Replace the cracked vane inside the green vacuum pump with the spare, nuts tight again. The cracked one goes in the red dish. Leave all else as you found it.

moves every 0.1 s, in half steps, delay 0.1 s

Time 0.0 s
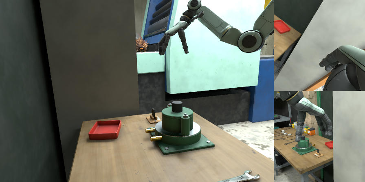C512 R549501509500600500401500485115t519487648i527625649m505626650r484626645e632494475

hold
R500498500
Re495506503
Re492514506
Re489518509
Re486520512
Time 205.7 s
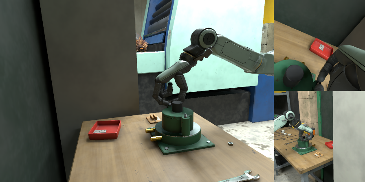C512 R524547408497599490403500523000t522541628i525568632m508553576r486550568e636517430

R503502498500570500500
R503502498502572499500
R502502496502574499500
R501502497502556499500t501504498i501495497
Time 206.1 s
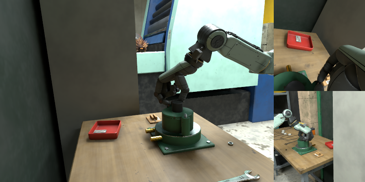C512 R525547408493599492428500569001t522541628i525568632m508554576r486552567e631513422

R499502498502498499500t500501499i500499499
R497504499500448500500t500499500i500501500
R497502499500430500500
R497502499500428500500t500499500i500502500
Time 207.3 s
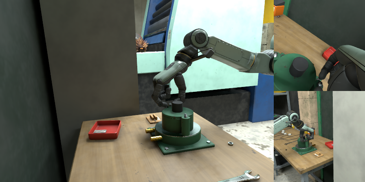C512 R524547408504600491407500464009t522536629i524575631m508553585r487550576e629514436

R499498498497428499500m500500502
R499500498499426498500m500500502
R498498497500424500500
R499498496498424501500
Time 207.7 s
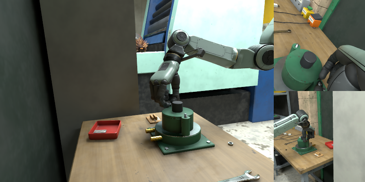C512 R524547407508600495440501420007t522538629i524576630m508553589r487548579e616506439

R499498498497446499500t500499500
R500498500499478498500
hold
hold
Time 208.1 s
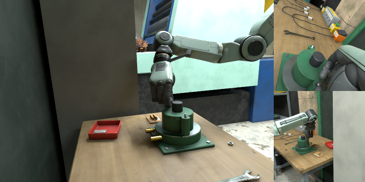C512 R524547407510599496469500405008t522537629i524576630m508553590r486548579e609501440

R500500500
R498504501t500504500i500496500
hold
R500500500t500500499i500495500
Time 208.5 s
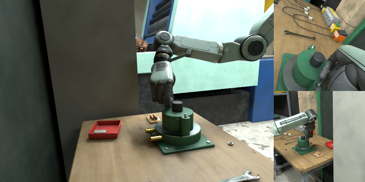C512 R524548407510599497468500405006t522538629i524574630m508553590r487548579e609501440

Rt500499499i500495500
R501500497500506500500
R500500500500532500500i500495500
R499500503500562500500i500495500
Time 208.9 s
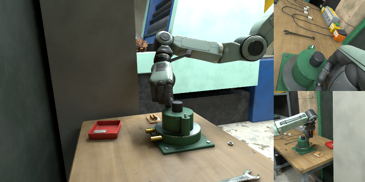C512 R524547407510599496467500406004t522537628i524569630m508553590r487548579e609501440

R502500503500574500500t500501500i500500501
R503502505500576500500t501508497i501494496m500500498r500500499
R503502505500574500500t502516493i503487491m500499496r500500497
R502502503501570502500t502520490i504481487r500500496
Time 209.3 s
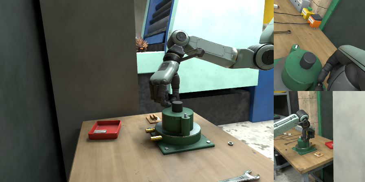C512 R524547407507599491420500440002t522539628i524568631m508553589r487548579e626513437

R502502503501568502500t503519490m500500496
R502502503500568500500t504521490i503480487m500500496r500500497
R504502502500566500500m500500496r500500497
R504502502502566499500m500500496r500500497
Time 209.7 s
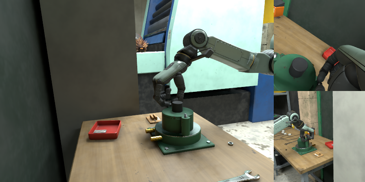C512 R524547408502599489402500482000t520541628i525567631m508552584r487548575e634516434

R503502501502558499500m500500496r500501497
R503502501503532501500m500500496r500501497
hold
R501502502500500500500t506520489m500501497r500501497
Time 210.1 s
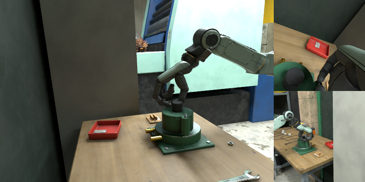C512 R524547408497599490402499522000t520541628i525567631m508552578r487549571e636517430

hold
Rt504513494i503486492m500501499r500501499
Rt500503499i500496499m500499501r500499501
Rt499500500i499501500r500499502
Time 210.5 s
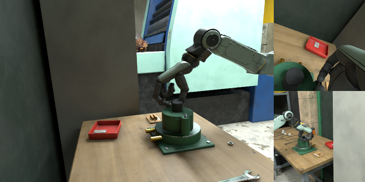C512 R524547408497599490402499522000t521541628i527567631m508553576r486550568e636517430

R501500497t499499500
R500500500499492498500t500498500i499502500m500500501
R499500498499466498500t500497500
R497500499500442500500t500495500i499504500
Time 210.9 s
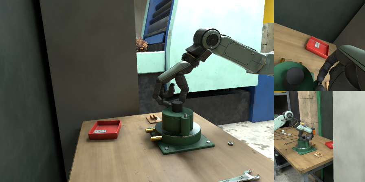C512 R525547408498599490401500516001t520540628i526569632m508552578r487549570e636517432

R497500499500434500500t501495500i498509499m500500504r500500504
R497500499500434500500t502498501i498508499m500500507r500499506
R496498498498434501500i499505499m500500507r500499507
R498498497498432501500t501501500i499500499m500500507r500500505
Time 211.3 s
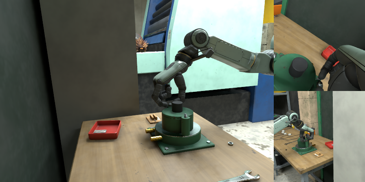C512 R524547408503600491404500473010t521536628i524576631m508552581r487549574e632516435

R499498498500430500500i500498500r500500503
R499498498499428498500m500500503r500500502
R499498498499444498500t500503500i500498500m500501502
R497500499498472501500t501504500i501495500
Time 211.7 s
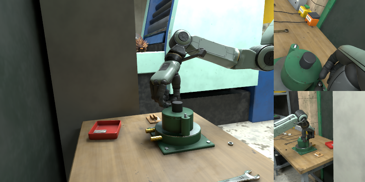C512 R524547407507600493431500427008t522536628i524576631m508552588r487548579e621510438

R500502500
Rt500502500i500495500
Rt500497500i500495500
Ri500495500
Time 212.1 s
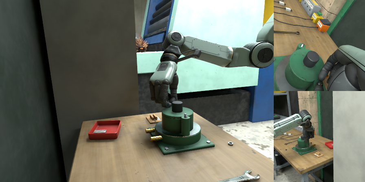C512 R524547407508600494441499419003t522540629i524570631m508553590r487548579e618508439

R498500501502518499500i501495500
R501500502502548499500t501504499i501497498m500500499
R502500503500568500500t501513495i502491494m500500497r500501497
R504502502500572500500t502520491i503484489m500499496r500500496
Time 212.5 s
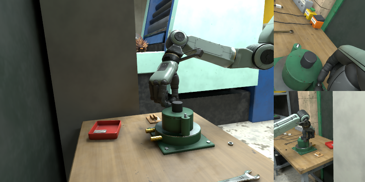C512 R524547407507599492423500436002t522539628i525567631m508553589r487548579e625512437

R502500503500570500500t503519490i504482488m500500496
R502500503500568500500t503520490i504480487m500500496r500500497
R504502502501568502500m500500496r500500497
R504502502501566502500m500500496r500500497
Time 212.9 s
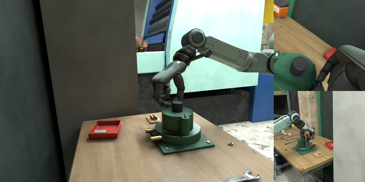C512 R524547408503599490403501477001t521540628i524568631m508553584r487548575e633516435

R503502501500564500500m500500496r500501497
R503502501500542500500m500500496r500501497
R502502499503516501500
Rt506520489m500501497r500501497
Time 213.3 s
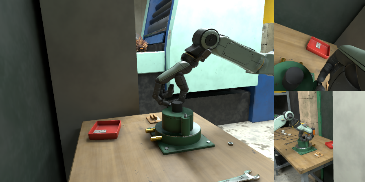C512 R524547408497599489402500521000t519541628i525567631m508553579r487549571e636517431

hold
Rt505517491i503484490
Rt502508497i501493496m500500501r500500501
Rt500499500i499500500m500499501r500499502
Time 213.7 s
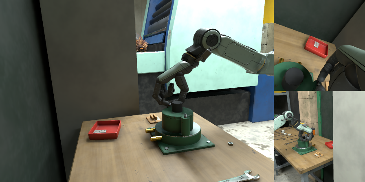C512 R524547408497599490403499522001t520541628i525567631m508554576r486550568e636517430

R501500497i499501500
Rt500498500i500501500
R500500500t500498500i500501500
R500496500t500499500
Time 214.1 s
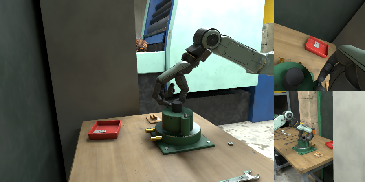C512 R524547408497599490402500522002t519540628i524568631m508553577r487549570e636517430

R502480499499496498500t500496500i499504500
R505460497500492500500t502493501i499510500m500499505r500499504
R528452477500472500500t502495501i499508500m500500507r500499506
R560458453500448500500t502499501m500500507r500499507
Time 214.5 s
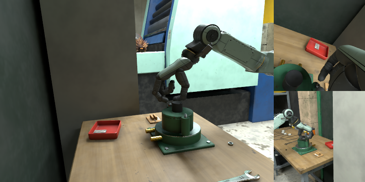C512 R526541407498599490401500516010t520534629i524575631m508552580r487549572e636517430

R579476438500430500500m499500507r500500505
R586496431499418498500r500500503
R586516431499410498500m500500504
R581528434499408498500r500500501
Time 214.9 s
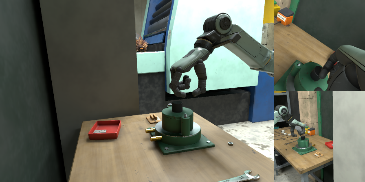C512 R541537395502600491405500470011t521534629i523577631m508552588r487548578e641519431

R575544439498410497500
R568560443498414497500
R551572457499428498500
R532576472499442498500
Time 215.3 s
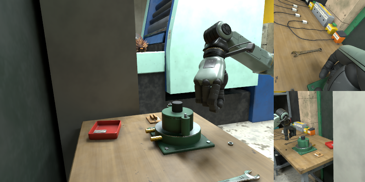C512 R557546381508600495445501417011t521535629i523577631m508552590r487548579e643520432

R517564486499460498500t501501500
R507546496497478499500
R502526499497490499500
hold
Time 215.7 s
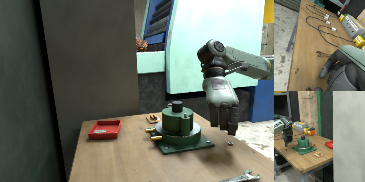C512 R562560377509600498474500403011t522535629i523577631m508552590r487548579e641519431

hold
R507520500
R513540498
R511542498
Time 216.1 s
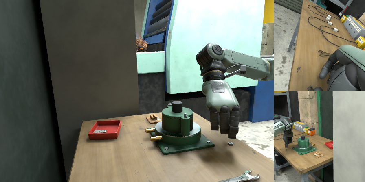C512 R563565377510599497476500403010t522535629i523577631m508552590r487548579e643520431

R504532499
R500522500
R500514500
R500506500
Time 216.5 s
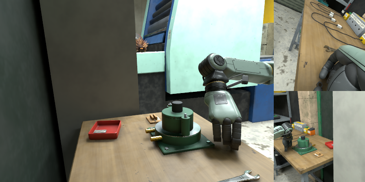C512 R564571377510599497476500403010t522535629i523577631m508552590r487548579e644520431

R500504500502500499500t500499500
hold
Rt500501500i500498500
R501504502t500504500i501495500
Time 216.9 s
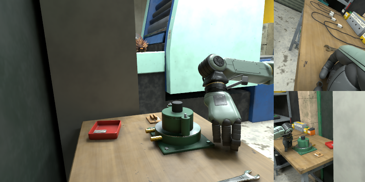C512 R564571377510599498475500403010t522535628i523577630m508552590r487548579e643520431

hold
Rt500504500i501496500
Ri500496501
Ri500496501
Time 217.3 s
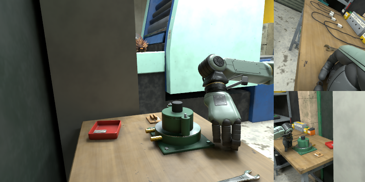C512 R564571377510599498475500403004t523539628i525572630m508552590r487548579e643520431

Rt500501501i500496501
Rt499503500i500495500
Rt500500499i500499499
Rt500503498i500498498m500500497r500501498
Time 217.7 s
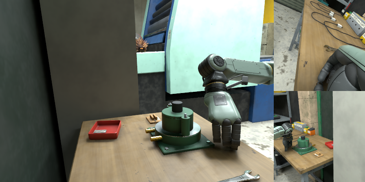C512 R564571377510599497475500403001t522541629i524569631m508552590r487548579e643520431

Rt501505497i501495497m500499496r500500496
hold
Rt501506498i501494498m500500496r500500497
Rm500500496r500500497
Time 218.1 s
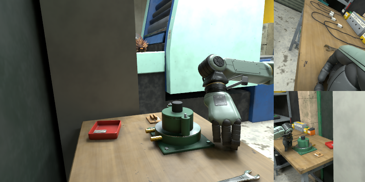C512 R564571377510599498475500403000t523541627i525569630m508551586r487548576e643520431

Rm500500496r500500497
Rm500500496r500501497
Rm500500496r500501497
hold
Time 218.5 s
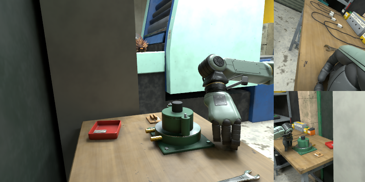C512 R564571377510599498475500403000t523541628i524569630m508552580r486549572e643520431

R500502500m500501497r500501497
R500500500
R501498502
R501494502m500502498r500501498
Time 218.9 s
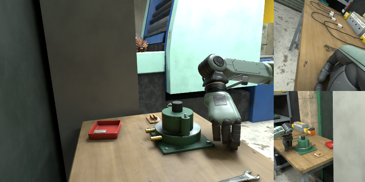C512 R564571377510599498475500403000t523541628i524568630m508553577r486550569e643520431

R500488500
R500478500
R497462499500502500500
R492444498500506500500
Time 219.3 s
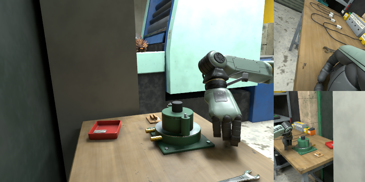C512 R564566377510599498475500403001t523541628i524568631m508554575r486551567e643520431

R478424500500510500500
R461410502500514500500
R439414502500516500500
R422426501499518498500
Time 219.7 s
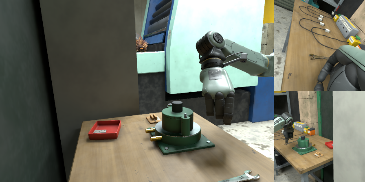C512 R555547377509600497465500406001t523541628i524568631m508554575r486551567e635517429

R412440501499518498500
R407452501500516500500
R415470501501514502500
R429490501501510502500
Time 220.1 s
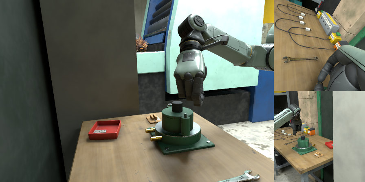C512 R538537378510599495455500411001t523541628i524568631m508554575r486551567e623510428

R460512500501506502500
R486526500
R500520500
hold
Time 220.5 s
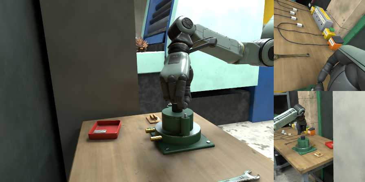C512 R530540378510599495451501413001t523541628i524568631m508555575r486551567e616505427

hold
R503516501
R504528499
R503526498
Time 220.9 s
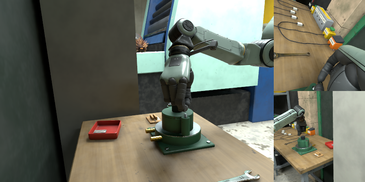C512 R530543378509599495452500413001t523541628i524568631m508555575r486551567e617506427

R502518499
R500512500498500501500
R498508501t500506498i501493496r500501500
hold
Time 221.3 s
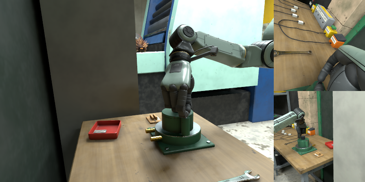C512 R530546378509599495452500413001t523541628i524568631m508555575r486551567e618507427

hold
R501504502504532502500
R503504501507562507500
R503504501509570511500t500507498i501492496
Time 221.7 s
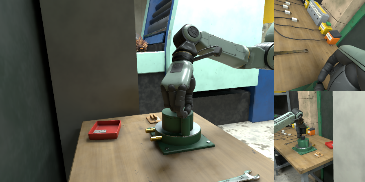C512 R530546378507600495438500422001t523541628i524568630m508555575r486552567e621509427

R503504501510570508500
R503504501509570506500
R502504499511568505500
R502504499512568504500
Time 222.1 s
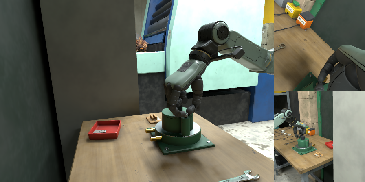C512 R530546378500600501407500464001t522542628i524569631m508555575r486552567e632514424

R502504499514568503500
R502504499513562501500t501505498i501493496
R500504500508516502500t500502500i500497499
R500502500506462501500t500499500i500501500
